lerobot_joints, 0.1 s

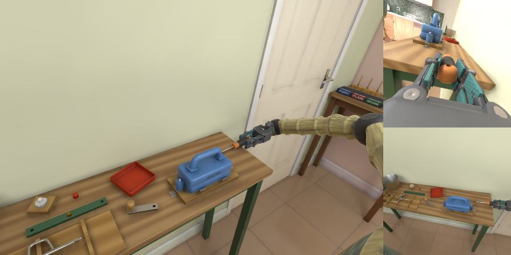R joints 86 66 57 58 11 -95 -123, 724 -595 882, 7 99 -8, 100 -7 0, 33. Torso joints 645. Base. Camera 191 196 1514, 65 -54 -53, -60 -80 7
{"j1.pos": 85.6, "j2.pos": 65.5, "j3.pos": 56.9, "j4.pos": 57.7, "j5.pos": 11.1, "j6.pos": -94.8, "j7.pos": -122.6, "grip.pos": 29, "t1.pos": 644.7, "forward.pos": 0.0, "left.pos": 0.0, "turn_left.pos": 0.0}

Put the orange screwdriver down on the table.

{"j1.pos": 85.0, "j2.pos": 65.2, "j3.pos": 57.0, "j4.pos": 57.0, "j5.pos": 11.6, "j6.pos": -95.3, "j7.pos": -122.9, "grip.pos": 0, "t1.pos": 644.7, "forward.pos": 0.2, "left.pos": 0.0, "turn_left.pos": 0.0}
